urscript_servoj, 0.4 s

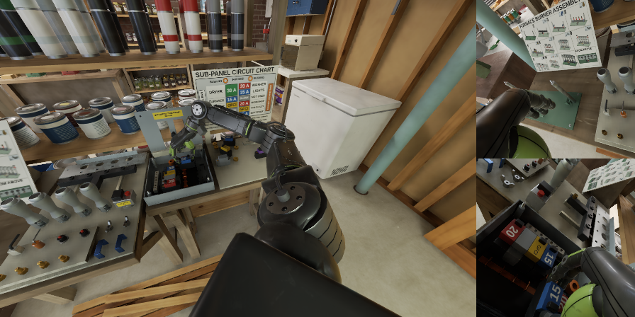R joints 55 68 -44 79 98 -73 -43, 510 -421 920, 0 -2 -100, 69 73 -2, 34, tips 15 23 124, 23 72 125, 6 72 125, -10 43 56, -22 42 51. L joints 102 30 -68 84 67 -96 49, 574 137 1146, 0 0 -100, -100 0 0, 96, tips 15 12 123, 21 -106 124, 4 -106 125, -13 -107 122, -28 -104 102. Torso joints 377. Base. Head -61 40. Camera 64 -77 1355, 37 -67 -64, -88 -48 0
servoj([0.9662, 1.1825, -0.7679, 1.3842, 1.7181, -1.2740, -0.7534]) # right
rq_move(165) # right
set_thumb([0.015, 0.023, 0.124]) # right
set_index([0.023, 0.072, 0.125]) # right
set_middle([0.006, 0.072, 0.125]) # right
set_ring([-0.010, 0.043, 0.056]) # right
set_little([-0.022, 0.042, 0.051]) # right
servoj([1.7725, 0.5233, -1.1810, 1.4731, 1.1741, -1.6786, 0.8541]) # left
rq_move(0) # left
set_thumb([0.015, 0.012, 0.123]) # left
set_index([0.021, -0.106, 0.124]) # left
set_middle([0.004, -0.106, 0.125]) # left
set_ring([-0.013, -0.107, 0.122]) # left
set_little([-0.028, -0.104, 0.102]) # left
set_torso([0.377])
set_base([0.000, 0.000, 0.0000])
set_head([-1.0660, 0.6971])

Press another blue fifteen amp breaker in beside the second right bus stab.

servoj([0.9369, 1.1811, -0.7703, 1.3832, 1.7150, -1.2430, -0.7648]) # right
rq_move(204) # right
set_thumb([0.018, 0.053, 0.114]) # right
set_index([0.021, 0.056, 0.121]) # right
set_middle([0.005, 0.057, 0.120]) # right
set_ring([-0.011, 0.043, 0.056]) # right
set_little([-0.021, 0.041, 0.051]) # right
